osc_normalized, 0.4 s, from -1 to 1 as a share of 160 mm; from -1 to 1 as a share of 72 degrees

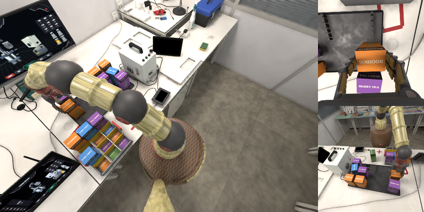R 769 132 142, 0 0 -100, 10 100 0, 80. Base. Camera 14 140 955, 23 -38 -89, -85 -53 1

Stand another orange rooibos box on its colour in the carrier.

[-0.002, 0.002, 0.357, 0.000, 0.000, 0.000, -0.16, 0.000, 0.000, 0.000]
